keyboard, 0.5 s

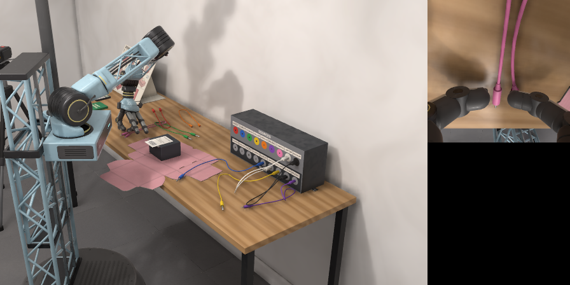R -463 1094 2503, -7 95 -31, 75 -15 -65, 21, tips 0 -23 158, 30 125 157, 0 21 160, -30 125 157. Base. Camera 1112, 0 42 91, 100 0 0

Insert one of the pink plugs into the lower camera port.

> f8 s1
